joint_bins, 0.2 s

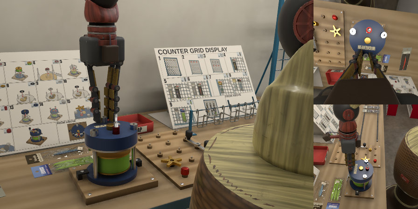R joints 19 3 36 105 0 35 -169, 468 -149 154, 0 0 -100, 51 86 0, 22. Torso joints 269. Camera 84 472 385, 36 -89 -28, -93 -38 2

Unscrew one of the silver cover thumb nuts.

128 128 128 128 128 128 170 42 128
